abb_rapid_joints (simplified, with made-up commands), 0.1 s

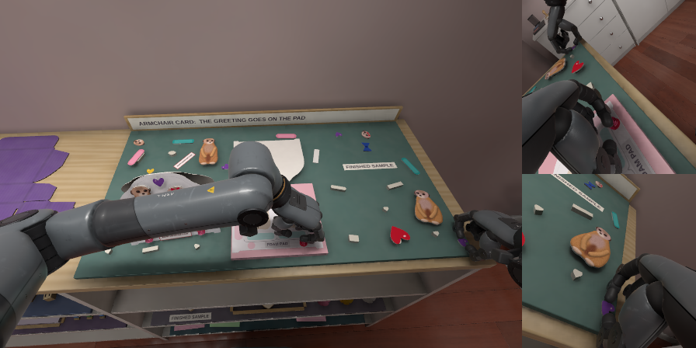R joints -47 55 19 132 42 -49 25, 367 -459 11, 0 0 -100, 99 -12 0, 5, tips 17 30 107, 25 60 109, 6 44 66, -13 41 59. L joints 44 36 -62 125 61 -69 -8, 373 -76 38, 0 6 -100, 6 100 6, 7, tips 17 -30 108, 25 -63 109, 6 -44 74, -13 -40 67. Torso joints 655. Base. Camera 126 0 555, 63 0 -77, -1 -100 0
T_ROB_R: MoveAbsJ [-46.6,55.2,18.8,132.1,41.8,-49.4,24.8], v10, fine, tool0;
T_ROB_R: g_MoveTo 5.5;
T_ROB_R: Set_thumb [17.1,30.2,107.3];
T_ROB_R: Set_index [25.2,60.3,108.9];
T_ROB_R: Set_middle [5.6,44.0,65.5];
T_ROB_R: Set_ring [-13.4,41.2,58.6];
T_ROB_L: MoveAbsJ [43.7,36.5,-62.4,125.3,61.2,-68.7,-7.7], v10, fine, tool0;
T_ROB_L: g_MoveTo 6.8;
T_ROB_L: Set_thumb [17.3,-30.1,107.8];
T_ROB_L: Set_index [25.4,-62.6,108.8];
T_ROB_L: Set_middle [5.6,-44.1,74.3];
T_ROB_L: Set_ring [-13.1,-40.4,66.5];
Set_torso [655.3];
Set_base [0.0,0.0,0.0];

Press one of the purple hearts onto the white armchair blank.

T_ROB_R: MoveAbsJ [-46.5,55.2,18.6,132.0,41.7,-49.3,24.8], v20, fine, tool0;
T_ROB_R: g_MoveTo 0.0;
T_ROB_R: Set_thumb [17.5,33.9,106.2];
T_ROB_R: Set_index [24.2,56.7,107.6];
T_ROB_R: Set_middle [5.6,44.0,65.4];
T_ROB_R: Set_ring [-13.2,41.3,58.6];
T_ROB_L: MoveAbsJ [43.4,36.4,-62.7,124.9,60.9,-68.3,-8.0], v50, fine, tool0;
T_ROB_L: Set_thumb [17.2,-30.2,107.9];
T_ROB_L: Set_index [25.2,-62.7,108.7];
T_ROB_L: Set_middle [5.6,-44.4,73.6];
T_ROB_L: Set_ring [-13.2,-40.2,66.1];
